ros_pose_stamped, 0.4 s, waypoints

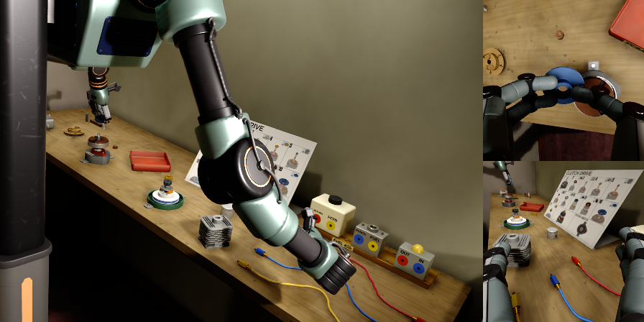R 406 -322 138, 49 87 -7, 87 -48 14, 126, tips 0 -75 146, 12 74 147, -12 74 147. L 432 532 146, 31 26 -92, -7 -95 -29, 13, tips 0 16 129, 12 -15 130, -12 -14 131. Base. Camera -409 -789 599, 75 57 -33, 65 -75 17
right_pose: {position: {x: 0.4064, y: -0.3216, z: 0.1376}, orientation: {x: -0.604, y: -0.413, z: -0.612, w: 0.300}}
right_gripper: {position: 0.1261}
right_thumb: {thumb_x: 0.0000, thumb_y: -0.0749, thumb_z: 0.1456}
right_index: {index_x: 0.0115, index_y: 0.0737, index_z: 0.1467}
right_middle: {middle_x: -0.0115, middle_y: 0.0737, middle_z: 0.1467}
left_pose: {position: {x: 0.4324, y: 0.5323, z: 0.1464}, orientation: {x: -0.977, y: 0.056, z: -0.151, w: 0.140}}
left_gripper: {position: 0.0133}
left_thumb: {thumb_x: 0.0000, thumb_y: 0.0162, thumb_z: 0.1289}
left_index: {index_x: 0.0115, index_y: -0.0146, index_z: 0.1303}
left_middle: {middle_x: -0.0115, middle_y: -0.0139, middle_z: 0.1307}
base: {forward: 0.0000, left: 0.0000, turn_left: 0.000}

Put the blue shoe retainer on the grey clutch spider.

right_pose: {position: {x: 0.4063, y: -0.3208, z: 0.1379}, orientation: {x: -0.604, y: -0.413, z: -0.612, w: 0.300}}
right_index: {index_x: 0.0115, index_y: 0.0736, index_z: 0.1468}
right_middle: {middle_x: -0.0115, middle_y: 0.0736, middle_z: 0.1468}
left_pose: {position: {x: 0.4153, y: 0.5126, z: 0.1287}, orientation: {x: -0.998, y: 0.011, z: -0.040, w: 0.037}}
left_gripper: {position: 0.0000}
left_thumb: {thumb_x: 0.0000, thumb_y: 0.0128, thumb_z: 0.1267}
left_index: {index_x: 0.0115, index_y: -0.0105, index_z: 0.1277}
left_middle: {middle_x: -0.0115, middle_y: -0.0093, middle_z: 0.1284}
base: {forward: 0.0001, left: 0.0006, turn_left: 0.000}
